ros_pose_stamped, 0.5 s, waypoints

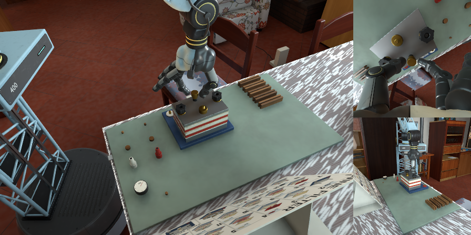R 712 15 172, -7 2 -100, -97 23 7, 29, tips 0 -28 175, 30 125 157, 0 24 178, -30 125 157. Base. Camera 719 -607 709, -9 68 -73, 100 3 -9
pose: {position: {x: 0.7119, y: 0.0149, z: 0.1717}, orientation: {x: 0.621, y: -0.783, z: -0.027, w: 0.021}}
gripper: {position: 0.0286}
thumb: {thumb_x: 0.0000, thumb_y: -0.0275, thumb_z: 0.1755}
index: {index_x: 0.0303, index_y: 0.1245, index_z: 0.1568}
middle: {middle_x: 0.0000, middle_y: 0.0244, middle_z: 0.1781}
ring: {ring_x: -0.0303, ring_y: 0.1247, ring_z: 0.1566}
base: {forward: 0.0000, left: 0.0000, turn_left: 0.000}

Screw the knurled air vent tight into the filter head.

pose: {position: {x: 0.7120, y: 0.0150, z: 0.1715}, orientation: {x: 0.566, y: -0.824, z: -0.029, w: 0.019}}
gripper: {position: 0.0072}
thumb: {thumb_x: 0.0000, thumb_y: -0.0203, thumb_z: 0.1741}
index: {index_x: 0.0303, index_y: 0.1230, index_z: 0.1583}
middle: {middle_x: 0.0000, middle_y: 0.0125, middle_z: 0.1752}
ring: {ring_x: -0.0303, ring_y: 0.1232, ring_z: 0.1581}
